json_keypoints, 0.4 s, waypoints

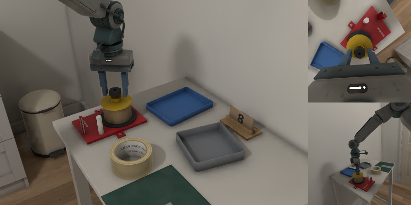R 562 88 959, -1 0 -100, -70 71 1, 48. Base. Camera 159 -698 1457, 48 70 -53, 81 -58 -4
{"arm": {"points": [563.0, 88.6, 1078.8, 585.7, 64.1, 958.6, 537.6, 112.7, 959.0]}, "base": [0.0, 0.0, 0.000]}

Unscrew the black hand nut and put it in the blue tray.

{"arm": {"points": [562.1, 89.0, 1078.7, 576.1, 73.3, 958.6, 545.6, 104.2, 958.9]}}
